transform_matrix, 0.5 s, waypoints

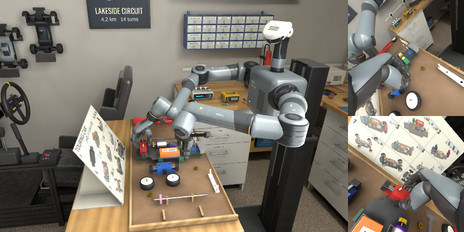R 706 63 88, -3 0 -100, 100 4 -3, 30, tips 16 22 124, 25 68 125, 6 68 125, -14 43 56. L 517 245 136, 0 0 -100, 14 99 0, 3, tips 17 -37 123, 24 -57 125, 6 -57 125, -13 -41 66. Base. Camera 670 1166 737, -10 -91 -41, -99 10 1
right matrix: -0.044 0.998 -0.034 0.706 0.999 0.044 -0.002 0.063 -0.001 -0.034 -0.999 0.088; gripper: 0.030; thumb: 0.016 0.022 0.124; index: 0.025 0.068 0.125; middle: 0.006 0.068 0.125; ring: -0.014 0.043 0.056
left matrix: -0.990 0.142 0.000 0.517 0.142 0.990 -0.002 0.245 -0.001 -0.002 -1.000 0.136; gripper: 0.003; thumb: 0.017 -0.037 0.123; index: 0.024 -0.057 0.125; middle: 0.006 -0.057 0.125; ring: -0.013 -0.041 0.066
base: 0.000 0.000 0.000

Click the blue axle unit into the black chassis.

right matrix: -0.045 0.998 -0.035 0.706 0.999 0.045 -0.002 0.063 -0.001 -0.035 -0.999 0.087; gripper: 0.038; thumb: 0.016 0.019 0.124; index: 0.026 0.073 0.125; middle: 0.006 0.073 0.125; ring: -0.013 0.042 0.058
left matrix: -0.990 0.142 0.000 0.517 0.142 0.990 -0.002 0.244 0.000 -0.002 -1.000 0.136; thumb: 0.017 -0.037 0.124; middle: 0.006 -0.056 0.125
